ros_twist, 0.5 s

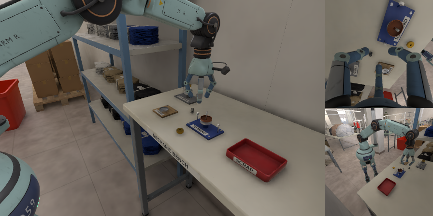R 604 274 105, 0 0 -100, -98 -21 0, 52, tips 0 -34 147, 29 17 147, -29 17 147. Base. Camera 370 -346 390, 13 88 -46, 99 -16 -3

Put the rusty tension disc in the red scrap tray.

twist: {linear: {x: 0.012, y: -0.134, z: -0.042}, angular: {x: 0.01, y: 0.01, z: -0.17}}
gripper: {position: 0.052}
thumb: {thumb_x: 0.000, thumb_y: 0.000, thumb_z: 0.000}
index: {index_x: 0.000, index_y: 0.000, index_z: 0.000}
middle: {middle_x: 0.000, middle_y: 0.000, middle_z: 0.000}
cmd_vel: {linear: {x: 0.000, y: 0.000}, angular: {z: 0.000}}
